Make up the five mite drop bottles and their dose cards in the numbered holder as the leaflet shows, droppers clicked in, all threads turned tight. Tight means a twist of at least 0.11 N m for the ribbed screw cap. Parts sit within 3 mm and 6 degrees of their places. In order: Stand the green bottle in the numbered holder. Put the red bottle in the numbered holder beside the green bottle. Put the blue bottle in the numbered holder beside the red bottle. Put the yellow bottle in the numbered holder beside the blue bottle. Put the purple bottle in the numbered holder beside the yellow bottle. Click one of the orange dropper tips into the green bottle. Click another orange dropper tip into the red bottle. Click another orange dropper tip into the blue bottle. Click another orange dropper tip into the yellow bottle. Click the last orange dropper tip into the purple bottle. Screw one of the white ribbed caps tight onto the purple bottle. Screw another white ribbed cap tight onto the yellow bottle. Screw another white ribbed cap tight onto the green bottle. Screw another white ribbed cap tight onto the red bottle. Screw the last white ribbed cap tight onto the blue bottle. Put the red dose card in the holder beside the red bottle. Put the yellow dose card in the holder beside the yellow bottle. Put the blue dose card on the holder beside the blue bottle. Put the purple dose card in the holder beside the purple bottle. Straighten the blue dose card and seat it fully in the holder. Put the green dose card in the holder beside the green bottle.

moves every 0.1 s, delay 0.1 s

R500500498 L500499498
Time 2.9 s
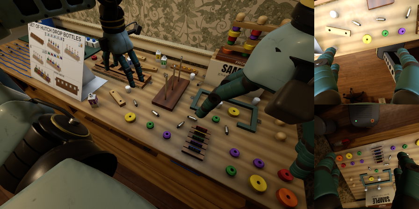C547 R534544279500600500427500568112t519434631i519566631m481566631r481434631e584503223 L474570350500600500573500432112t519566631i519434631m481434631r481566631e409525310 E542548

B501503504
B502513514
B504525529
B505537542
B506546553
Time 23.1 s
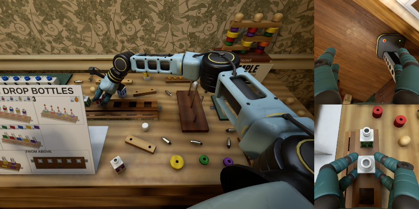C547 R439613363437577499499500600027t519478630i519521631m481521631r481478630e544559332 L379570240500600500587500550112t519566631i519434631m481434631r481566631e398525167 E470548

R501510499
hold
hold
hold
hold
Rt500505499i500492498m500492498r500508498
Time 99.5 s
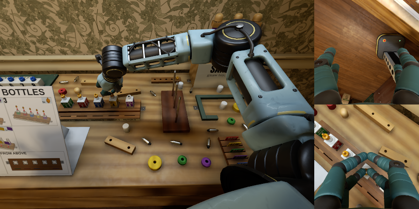C547 R452600364463582544576499565000t519495631i519508631m481508632r481491631e547540332 L379570240500600500587500550112t519566631i519434631m481434631r481566631e398526167 E470548

hold
hold
R501502499
R501504499
R501505499t500499500i500499499m500497498r500504499
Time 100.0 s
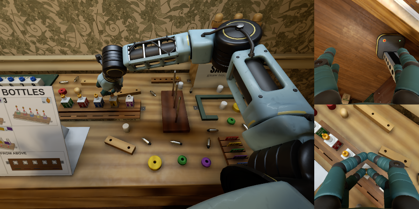C547 R452600364463582544576499565000t519495631i519508631m481508632r481491631e547540332 L379570240500600500587500550112t519566631i519434631m481434631r481566631e398526167 E470548

Rt500493500i500504500m500503499r500498499
Rt500490501i500507501m500507500r500495500
Ri500507501m500507500r500494500
R502500500t500496500m500505500
Ri500502500m500502500
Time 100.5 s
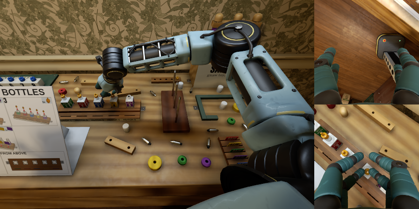C547 R452601364463582544576499565012t519485631i519514631m481514631r481486631e547541332 L379570240500600500587500550112t519566631i519434631m481434631r481566631e398526167 E470548

Rr500499500
hold
R502498501500501500500
R505489507500502500500
R510481517500504501500
R521481538500507501500
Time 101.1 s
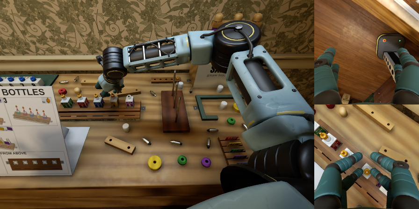C547 R452600365464582544577499564014t519485631i519515631m481515631r481485631e548540332 L379570240500600500587500550112t519566631i519434631m481434631r481566631e398526167 E470548

R533488557500509501500e514502501
R545497570500511500500e517505501
R554503573500511500500e520508501
R561507570500511500500e523509500
R567510565500510500500
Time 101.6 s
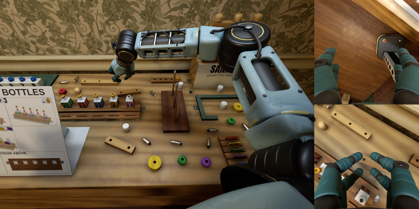C547 R466597388469582547584500554014t519485631i519515631m481515631r481485631e555542332 L379570240500600500587500550112t519566631i519434631m481434631r481566631e398526167 E470548

R573512559501510500500
R578513553501510500500
R582515544501511500500e534511495
R586517537501511500500e536509493
R588519529501511500500
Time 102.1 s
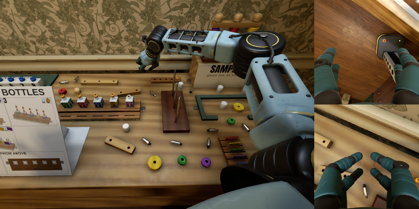C547 R495602409475582551590501543014t519485631i519515631m481515631r481485631e567546330 L379570240500600500587500550112t519566631i519434631m481434631r481566631e398526167 E470548

R588521522500511500500
R581524514500511500500
R570524509500510500500
R547519504500508499500
R526510501
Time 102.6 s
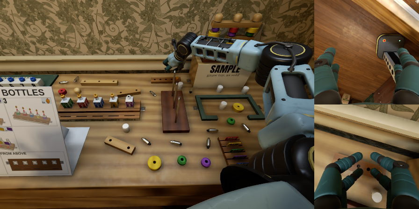C547 R526611417482582554596501530014t519485631i519515631m481515631r481485631e580551325 L379570240500600500587500550112t519566631i519434631m481434631r481566631e397526167 E470548

hold
hold
R501500499500500500500
hold
hold
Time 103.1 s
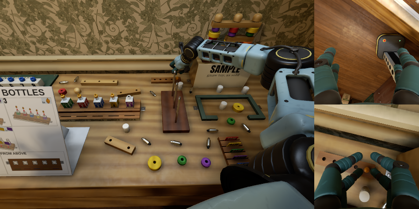C547 R530613417485582555596500527014t519485631i519515631m481515631r481485631e582551325 L379570240500600500587500550112t519566631i519434631m481434631r481566631e398526167 E470548

hold
hold
hold
R499499499
hold
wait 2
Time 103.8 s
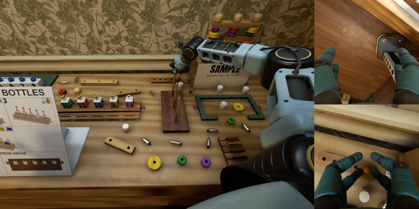C547 R530613417484582555596500527014t519485631i519515631m481515631r481485631e581551325 L379570240500600500587500550112t519566631i519434631m481434631r481566631e398526167 E470548

R500502500501500500500
R499506500
R499511500
R500514500
R500513500
R501511499t500504500i500495500m500495500r500505500
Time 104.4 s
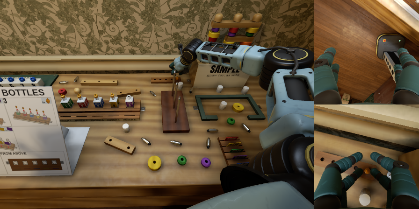C547 R530616418484582555596500527014t519485631i519515631m481515631r481485631e580553326 L379570240500600500587500550112t519566631i519434631m481434631r481566631e398526167 E470548

R501507499
Rt500504500i500495500m500495500r500506500
Rt500505500i500494500m500494500r500506500
Ri500495500m500495500r500506500
Rt500505500i500495500m500497500r500505500
